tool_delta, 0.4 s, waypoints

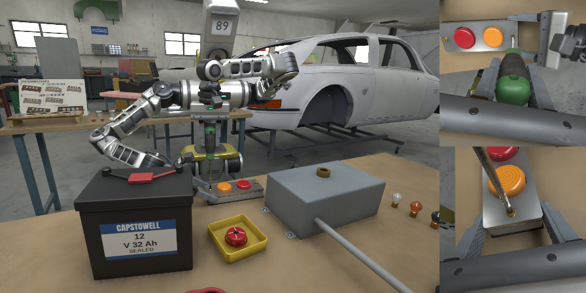R -26 398 661, 80 54 24, 29 0 -96, 71. L -25 223 665, 1 100 -1, -100 1 -3, 34. Base. Camera 426, 1 34 94, 100 -2 0

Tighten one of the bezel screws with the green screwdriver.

R500500500500500500489 L500497504499502607468 B500500500
